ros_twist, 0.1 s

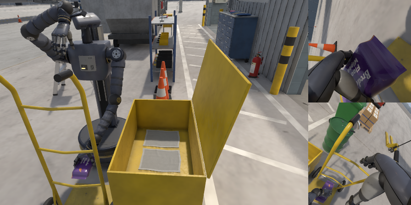R 484 75 1162, 0 0 -100, 100 0 0, 96, tips 15 -12 123, 21 106 124, 4 106 125, -13 107 122, -28 104 102. L 527 23 359, 39 6 -92, 0 100 7, 96, tips 16 13 122, 22 -111 120, 5 -109 125, -12 -108 121, -28 -103 103. Camera 1454 613 1397, -87 -8 -48, -8 100 -2

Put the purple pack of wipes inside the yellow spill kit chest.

right_twist: {linear: {x: -0.003, y: 0.000, z: 0.015}, angular: {x: 0.00, y: 0.00, z: 0.00}}
right_gripper: {position: 0.096}
right_thumb: {thumb_x: 0.000, thumb_y: 0.000, thumb_z: 0.000}
right_index: {index_x: 0.000, index_y: 0.000, index_z: 0.000}
right_middle: {middle_x: 0.000, middle_y: 0.000, middle_z: 0.000}
right_ring: {ring_x: 0.000, ring_y: 0.000, ring_z: 0.000}
right_little: {little_x: 0.000, little_y: 0.000, little_z: 0.000}
left_twist: {linear: {x: 0.000, y: -0.003, z: 0.014}, angular: {x: 0.00, y: 0.00, z: 0.00}}
left_gripper: {position: 0.093}
left_thumb: {thumb_x: 0.000, thumb_y: 0.000, thumb_z: 0.000}
left_index: {index_x: 0.000, index_y: 0.000, index_z: 0.000}
left_middle: {middle_x: 0.000, middle_y: 0.000, middle_z: 0.000}
left_ring: {ring_x: 0.000, ring_y: 0.000, ring_z: 0.000}
left_little: {little_x: 0.000, little_y: 0.000, little_z: 0.000}
